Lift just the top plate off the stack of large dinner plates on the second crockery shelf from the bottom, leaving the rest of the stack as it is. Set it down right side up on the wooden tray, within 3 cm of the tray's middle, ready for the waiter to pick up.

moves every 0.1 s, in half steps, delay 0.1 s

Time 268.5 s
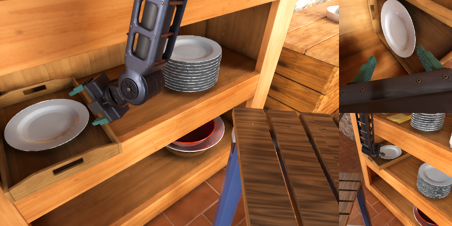C538 R442601385424556534551583477091e528450368

done
